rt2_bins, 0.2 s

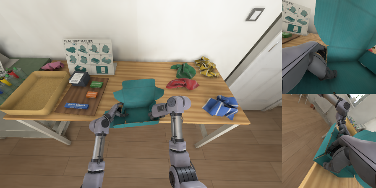R 561 -99 864, 19 4 -98, -7 100 3, 25, tips 15 25 124, 22 66 124, 5 65 123, -11 41 62, -27 38 56. L 629 105 838, 23 -77 -59, -97 -14 -20, 51, tips 20 -17 124, 24 -87 125, 5 -79 125, -11 -40 64, -27 -38 58. Base. Head 0 52. Camera 236 0 1529, 62 0 -79, 0 -100 0

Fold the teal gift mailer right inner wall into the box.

0 130 127 124 129 120 128 255 130 138 122 127 123 126 128 122 125 128 127 127 128 128 128 128 128 128 128 128 128 100 128 128 128 128 128 128 128 128 128 128 128 128 128 128 128 128 128 128 128 128
